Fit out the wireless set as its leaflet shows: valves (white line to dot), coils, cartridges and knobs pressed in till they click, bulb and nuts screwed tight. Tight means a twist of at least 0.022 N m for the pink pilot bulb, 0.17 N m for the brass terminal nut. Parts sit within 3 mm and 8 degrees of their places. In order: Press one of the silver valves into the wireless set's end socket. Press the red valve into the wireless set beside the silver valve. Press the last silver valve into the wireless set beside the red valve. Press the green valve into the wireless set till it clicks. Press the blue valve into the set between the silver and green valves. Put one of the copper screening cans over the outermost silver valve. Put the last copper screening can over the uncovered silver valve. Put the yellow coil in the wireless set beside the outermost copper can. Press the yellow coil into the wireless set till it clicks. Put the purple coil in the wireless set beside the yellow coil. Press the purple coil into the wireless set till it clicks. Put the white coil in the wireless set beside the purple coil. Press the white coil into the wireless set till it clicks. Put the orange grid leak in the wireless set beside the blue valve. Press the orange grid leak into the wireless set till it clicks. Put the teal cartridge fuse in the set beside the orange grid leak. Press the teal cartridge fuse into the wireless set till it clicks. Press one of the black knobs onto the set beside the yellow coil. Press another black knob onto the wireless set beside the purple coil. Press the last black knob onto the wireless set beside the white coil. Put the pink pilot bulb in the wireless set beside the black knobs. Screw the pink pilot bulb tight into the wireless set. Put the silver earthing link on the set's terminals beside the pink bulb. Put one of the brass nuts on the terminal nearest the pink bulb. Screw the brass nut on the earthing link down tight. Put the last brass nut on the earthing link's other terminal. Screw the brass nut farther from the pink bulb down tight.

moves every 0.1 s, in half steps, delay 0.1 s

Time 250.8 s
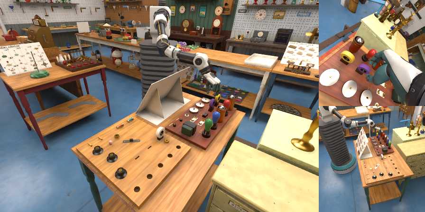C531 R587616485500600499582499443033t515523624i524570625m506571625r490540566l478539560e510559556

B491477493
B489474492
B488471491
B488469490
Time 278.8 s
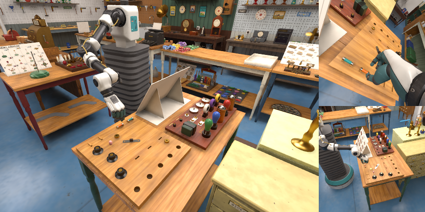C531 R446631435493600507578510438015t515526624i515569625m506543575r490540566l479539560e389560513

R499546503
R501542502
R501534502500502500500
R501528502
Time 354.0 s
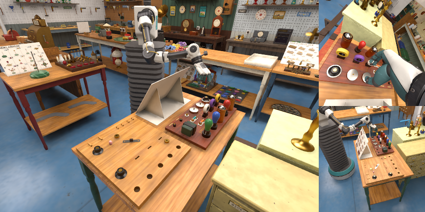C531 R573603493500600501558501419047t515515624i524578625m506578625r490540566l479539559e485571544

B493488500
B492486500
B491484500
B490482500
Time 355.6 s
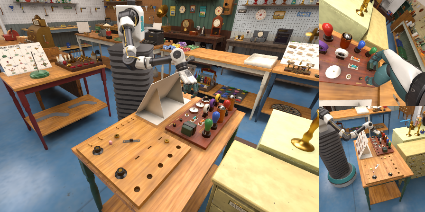C531 R544603456500600501558501419047t515515624i524578625m506578625r490540566l479539559e456571507

B478462500
B478461501
B478461501
B478461500
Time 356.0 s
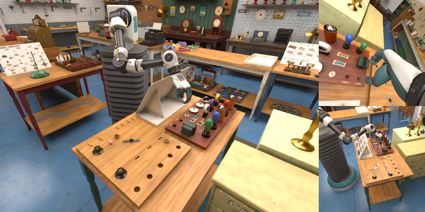C531 R532603441500600501558501419047t515515624i524578625m506578625r490540566l479539559e444571492

B479461500
B479462500
B478462500
B479462500
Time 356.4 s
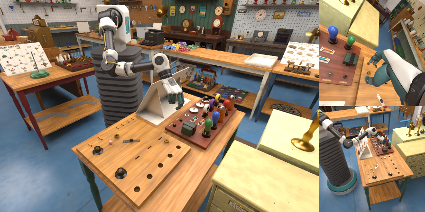C531 R520603425500600501558501419047t515515624i524578625m506578625r490540566l479539559e432571476

B479463500
B480465500
B481465500
B481465500
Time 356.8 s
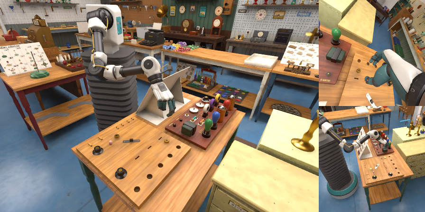C531 R508603410500600501558501419047t515515624i524578625m506578625r490540566l479539559e421571462

B482467500
B483469500
B483471500
B484473500
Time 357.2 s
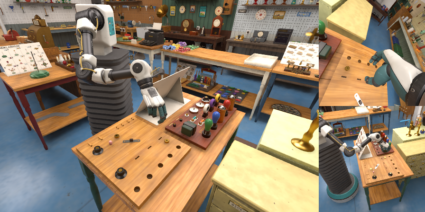C531 R498603397500600501558501419047t515515624i524578625m506578625r490540566l479539559e410571448

B486475500
B488477500
B488479500
B489481500
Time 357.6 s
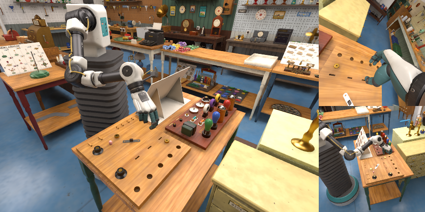C531 R490603387500600501558501419047t515515624i524578625m506578625r490540566l479539559e402571438

B491483500
B492485500
B493488500
B494490500
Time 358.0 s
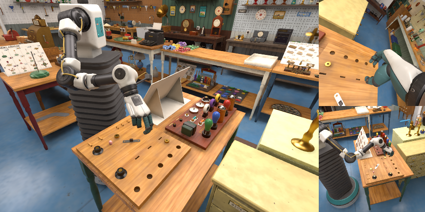C531 R484603380500600501559501419047t515515624i524578625m506578625r490540566l479539559e397571432

B496493500
B498496500
hold
hold
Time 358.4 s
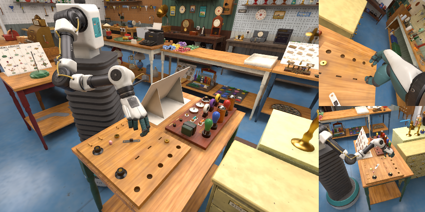C531 R482603377500600501558501419047t515515624i524578625m506578625r490540566l479539559e395571429

hold
hold
hold
hold
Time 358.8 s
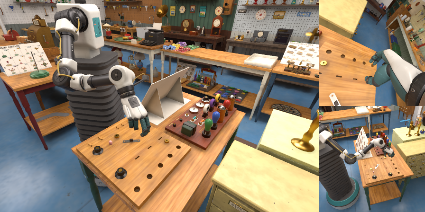C531 R482603378500600501559501419047t515515624i524578625m506578625r490540566l479539559e395571429

hold
hold
R485518486500490500500
R469540470500480500500
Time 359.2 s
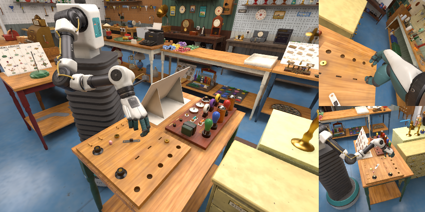C531 R482603377500600501558501419047t515515624i524578625m506578625r490540566l479539559e395571428

R453560454500470500500
R449564449499466498500
R447566448499466498500
R453560453499470498500
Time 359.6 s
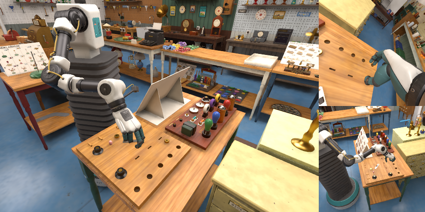C531 R475614369499600501572501431047t515516624i524578625m506578625r490540566l479539559e385566423

R459552459498474501500
R466544467498478501500
R473534475499482498500
R479524482499486498500
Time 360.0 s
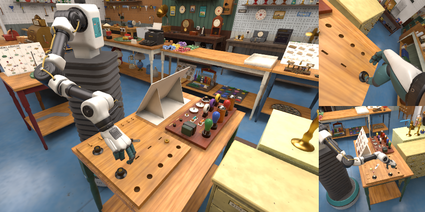C531 R466626360499600500584501446047t515516624i524578625m506578625r490540566l479539559e382564421

R489510491
hold
hold
hold
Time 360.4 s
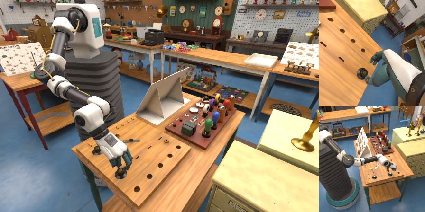C531 R463630357500600500587500451047t515516624i524578625m506578625r490540566l479539559e383563421

hold
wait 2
R497518503
R495536504
R496546506501500502500
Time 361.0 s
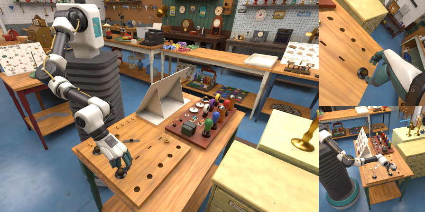C531 R463632357500600500587500451047t515516624i524578625m506578625r490540566l479539559e383564421

R497540505
R497536505
R499526503
R499514503
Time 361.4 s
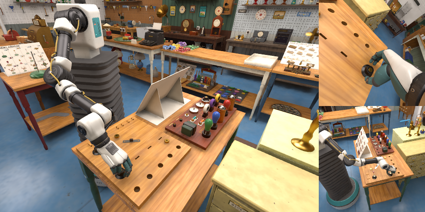C531 R462641358499600501587501451047t515516624i524578625m506578625r490540566l479539559e388568425

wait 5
R499496504
hold
hold
R501494504t500505500i500496500m500495500
hold
